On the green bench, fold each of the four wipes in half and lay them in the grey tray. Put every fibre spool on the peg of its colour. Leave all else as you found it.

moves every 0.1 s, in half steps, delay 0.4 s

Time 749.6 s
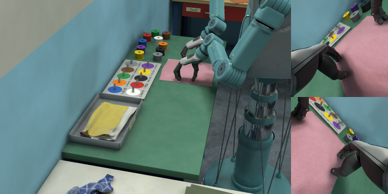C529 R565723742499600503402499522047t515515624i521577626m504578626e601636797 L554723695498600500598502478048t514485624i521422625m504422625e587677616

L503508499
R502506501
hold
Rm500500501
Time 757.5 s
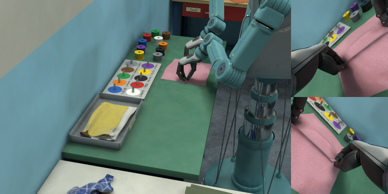C529 R565723742501600502402500522000t516538623i522553625m504551625e601636797 L554723695500600500598500479000t516461623i521447625m505446623e587677616

R501490498 L500490500t501488496
R499488497 L499488502i500513495
R498486499 L499486502
R500484500 L500484500m500503499
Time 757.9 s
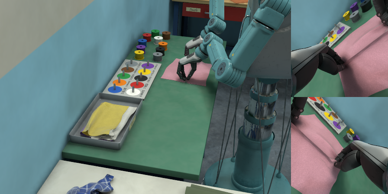C529 R565723742501600502402501522000t516538623i521553625m503550625e601636797 L555723695500600500598500479000t516461623i520446626m504446624e587677617

R500484500 L500484500t501487495
R498484499 L498484499
R498484499 L500484500
R500488500 L500486500
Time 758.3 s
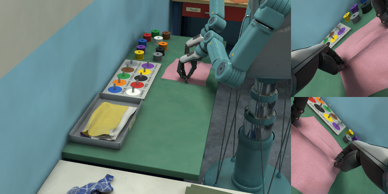C529 R565720742501600502402501522000t515538623i520553625m504550625e602635798 L555720695500600499598500479000t516461623i521447626m504446624e587677617

R502492501e496490500 L500492500
R500496500
hold
hold
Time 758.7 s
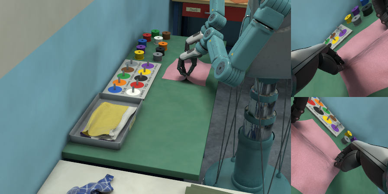C529 R565716742501600502402500522000t515538623i520553625m504550625e602633799 L555717695500600500598500479000t516461623i521447626m504446624e586677617

hold
hold
R500496500 L500496500
R500490500 L500490500
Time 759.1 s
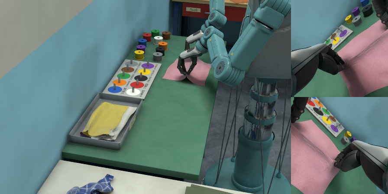C529 R565715742501600502402501522000t515538623i520553625m504550625e601632799 L555716695500600499598500479000t516461623i521447626m504446624e586677617

R497484501502500501500 L499482502
R497480501 L499478502499502502500
R498474499 L497474501
R496470498499502502500 L496470500e484492501
R493468501 L493466501502500501500
R493466501 L493466501
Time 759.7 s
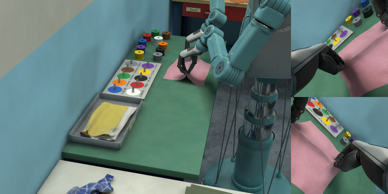C529 R565713742501600503402500522000t515538623i520553625m504550625e601631799 L555714695500600500598500479000t516461623i521447626m504446624e586676618

R490466502502500501500 L492466503
R490466502 L490466502499500502500
R488468501e495478502 L488468501
R487468500e495476502 L487468500
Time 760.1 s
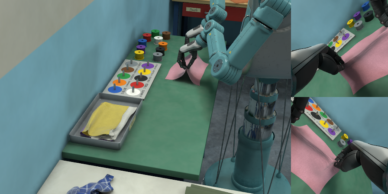C529 R564707742500600502403499522000t515538623i520553625m504550625e602628800 L554707696499600500597501478000t516461623i521447626m504446624e583675618

R485470499501500503500e495480502 L484470501
R483470499 L482470500501500503500
R479472497501500503500 L479472497
R478474496501500503500 L478474496500500504500
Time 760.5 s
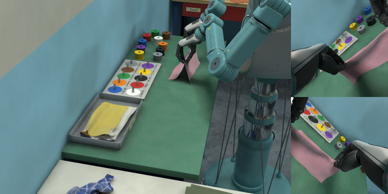C529 R562700742499600503403499522000t515538623i520553625m504550625e602624801 L552700696498600500597502478000t516461623i521447626m504446624e580674620

R476476495500500504500 L477476493500500504500
R477478493500500504500 L475478493502500505500
R476480491502500505500 L476480491502500505500
R475482488501500507500 L475482488501500507500
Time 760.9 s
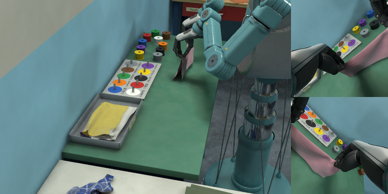C529 R558694742498600504403497522000t515538623i520552625m504550625e601620801 L548694696497600500597503478000t516461623i521447626m504446624e577672621

R473486487501500507500 L473484487501500507500
R474488485501500507500 L475488488501500507500
R477490487501500507500 L477490487502500505500
R481492489502500505500 L481492489502500505500e491490482
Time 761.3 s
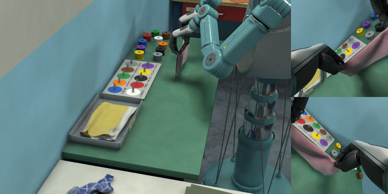C529 R553689740494600504403494522000t515538623i520552625m504550625e598618800 L543689694493600501597507478000t516461623i521447626m504446624e575670620

R486494491 L486494491
R490494493501500503500 L492496494501500503500
L495498497
hold
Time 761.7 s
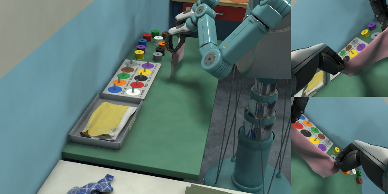C529 R547686738489599505403488522000t515538623i520552625m504550625e595618797 L537686692488599502597512478000t516461623i521447626m504446624e573668617

hold
hold
hold
hold
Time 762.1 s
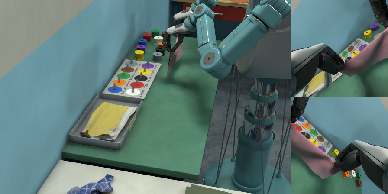C529 R545685736487599506403486522000t515538623i520552625m504550625e593618796 L535685690486599503596514478000t516461623i521447626m504446624e572667615

hold
B500503500
B500509500
B501519500
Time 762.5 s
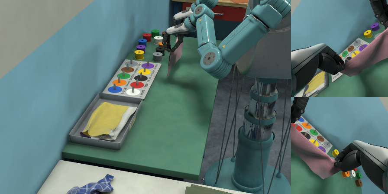C529 R545685736487599506403486522000t515538623i520552625m504550624e593618796 L535685690486599503597514478000t516461623i521447626m504446624e572667615

B502529500
B502537500
B502545500
B503552500
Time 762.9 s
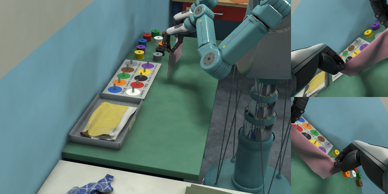C529 R545685734487599506403486522000t515538623i520552625m504550624e593618794 L534685688486599503596514478000t516461623i521447626m504446624e572667613

B504558500
B504562500
B503565499
B503567499
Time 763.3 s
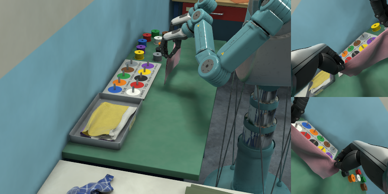C529 R541685717487599506403486522000t515538623i520552625m504550624e589618779 L530685671486599503596514478000t516461623i521447626m504446624e568667598

B504567500
B504565500
B503563500
B503559500
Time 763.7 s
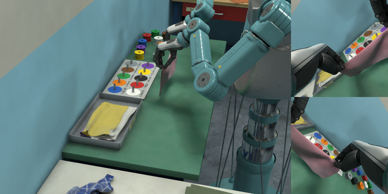C529 R534685689487599506404486522000t515538623i520552625m504550624e583618752 L524685643486599503596514478000t516461623i521447626m504446624e562667572

B503553500
B503547500
B502540500
B501531500
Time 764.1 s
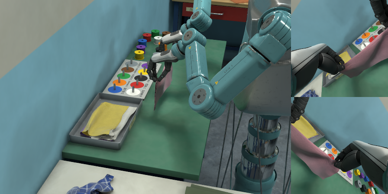C529 R528685661487599506403486522000t515538623i520552625m504550624e576618724 L517685615486599503596514478000t516461623i521447626m504446624e555667543

L502498501 B501522500
B501512500
hold
hold
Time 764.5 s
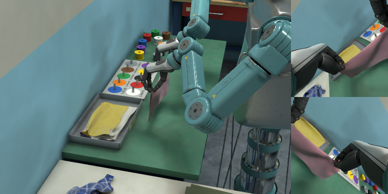C529 R523685641487599506403486522000t515538623i520552625m504550624e571618703 L512685595486599503596514478000t516461623i521447626m504446624e550667522

hold
hold
hold
hold
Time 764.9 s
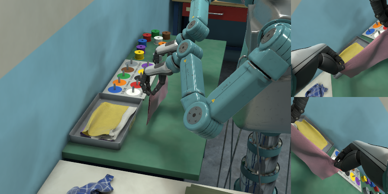C529 R522685637487599506403486522000t515538623i520552625m504550624e570618697 L511685591486599503596514478000t516461623i521447626m504446624e549667516

hold
hold
hold
hold
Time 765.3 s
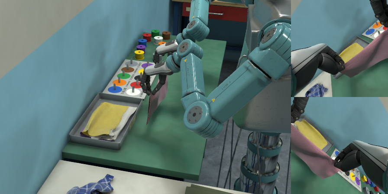C529 R522685637487599506403486522000t515538623i520552625m504550624e570618697 L511685591486599503596514478000t516461623i521447626m504446624e549667516

hold
hold
hold
hold
hold
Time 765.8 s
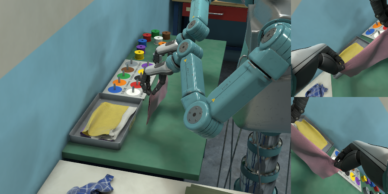C529 R522685637487599506404486522000t515538623i520552625m504550624e570618697 L511685591486599503596514478000t516461623i521447626m504446624e549667516

hold
hold
hold
R499500497 L499500497
R497500492 L497500492
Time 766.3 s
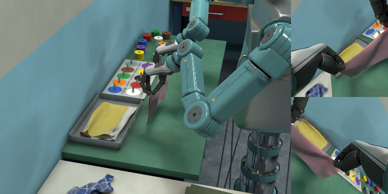C529 R522685637487599506404486522000t515538623i520552625m504550624e570618697 L511685591486599503596514478000t516461623i521447626m504446624e549667516

R494500489 L494500489
R493500486 L493500486
R494500484 L494500484
R493500481 L493500481
R491500476 L491502476
R489502473 L490502473
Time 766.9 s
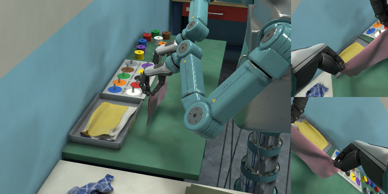C529 R521685636487599506404486522000t515538623i520552625m504550624e569618696 L511685589486599503596514478000t516461623i521447626m504446624e549667515

R488502470 L488502470
R488500470 L488500470
R487500467e474500470 L487500467
R486500465e473500468 L486502465
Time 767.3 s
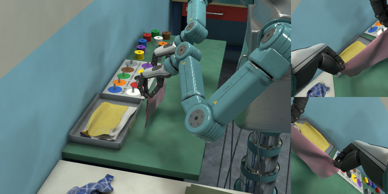C529 R520685631487599506403486522000t515538623i520552625m504550624e565619692 L509685585486599503596514478000t516461623i521447626m504446624e549667511

R486500465e476502467 L486502465
R487502467 L485502466
R484504473 L484504473
R481508480499500502500 L481506480
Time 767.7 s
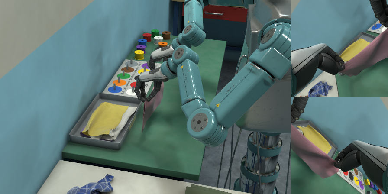C529 R517685624487599506404486522000t515538623i520552625m504550624e560621686 L506685578486599503596514478000t516461623i521447626m504446624e550666504

R476510489 L476510489
R472514498 L472514498499500502500
R471516504 L470518503
R471518506499500502500 L470518508
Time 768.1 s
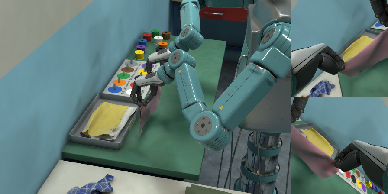C529 R514686618487599506404486523000t515538623i520552625m504550624e556622680 L503686572486599503596514478000t516461623i521447626m504446624e551664497

R470518508501500503500 L470518508501500503500e493496506
R470518508 L470518508
R468518507e496502494 L468518507
R468518507e496502494 L468518507
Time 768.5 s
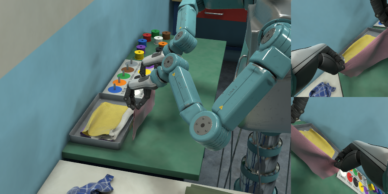C529 R508689617487599506404486523000t515538623i520552625m504550624e555623678 L497689571486599502596514478000t516461623i521447626m504446624e551664497

R470518508e498504495 L470518508
R470520508e497506492 L470518508
R470520508 L470518508
R471518506 L468520507
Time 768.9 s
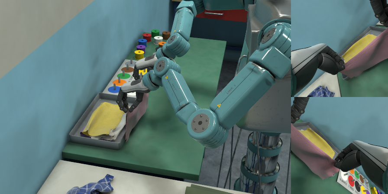C529 R501693619486599506404485522000t515538623i520552625m504550624e554625676 L490693573485599503596515478000t516461623i521447626m504446624e549663499

R471518506 L469520505
R470518508 L471518506
R470518508 L470516508
R470518508 L468518507
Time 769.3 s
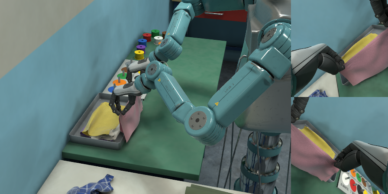C529 R495697621486599506404485523000t515538623i520552625m504550624e554626675 L484697575485599503596515478000t516461623i521447626m504446624e548663502

R470518508 L468518507501500498500
R470516508498500499500 L468518507
R471516506 L467516509
R471516506e493502481 L468516507
